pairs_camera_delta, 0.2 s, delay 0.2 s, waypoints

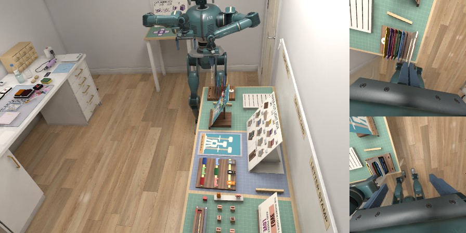R 85 -492 1907, 13 75 65, -98 -1 22, 110. L 275 -386 1967, 13 78 61, -98 -1 22, 2. Base. Camera 1283, -13 -75 -65

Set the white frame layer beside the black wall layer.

R: position x=+1 y=+0 z=+0 | L: position x=+7 y=+66 z=+60 rotation rx=+3.2 ry=-0.4 rz=+0.1 grip=+1 | base forward=+0 left=+0 turn_left=+0.0
